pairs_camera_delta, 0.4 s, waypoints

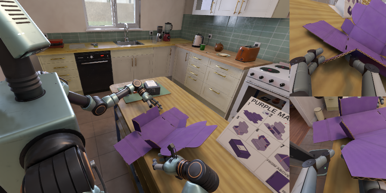R 61 279 616, -47 18 86, 84 -22 50, 14, tips 0 -16 146, 12 15 147, -12 15 147. L 90 91 974, 65 73 -21, -42 11 -90, 52, tips 0 26 145, 12 -45 148, -12 -41 148. Base. Camera 1473, 3 -85 -52

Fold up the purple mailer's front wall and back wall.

R: position x=+0 y=-1 z=+1 grip=+2 thumb thumb_x=+0 thumb_y=+0 thumb_z=+0 index index_x=+0 index_y=+2 index_z=+0 middle middle_x=+0 middle_y=+1 middle_z=+0 | L: position x=+0 y=+1 z=+0 rotation rx=+0.0 ry=-0.1 rz=+0.0 grip=+21 thumb thumb_x=+0 thumb_y=+0 thumb_z=+0 index index_x=+0 index_y=-12 index_z=-1 middle middle_x=+0 middle_y=-28 middle_z=-4 | base forward=+0 left=+1 turn_left=+0.0
